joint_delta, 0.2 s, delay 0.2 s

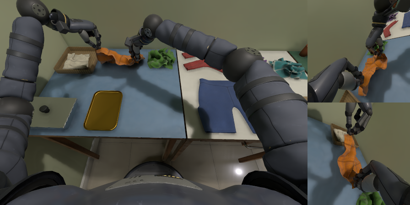R joints 82 7 -81 65 70 -53 15, 658 93 101, 5 5 -100, 71 70 7, 0, tips 14 37 126, 24 51 126, 5 51 127, -10 43 56, -22 42 51. L joints 56 38 -24 84 70 -80 -20, 648 257 173, 14 -12 -98, -74 65 -18, 0, tips 15 -40 125, 23 -48 125, 6 -51 126, -11 -43 56, -22 -42 51. Torso joints 617. Base. Head 0 57. Camera 120 0 515, 54 0 -84, 0 -100 0

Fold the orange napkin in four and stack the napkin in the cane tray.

R531589511631498498550501t502521493i498492497m500489495r499500500l500500500 L506505508566516473542500t501487496i499504499m499507497r500500500l501500501 B500500500
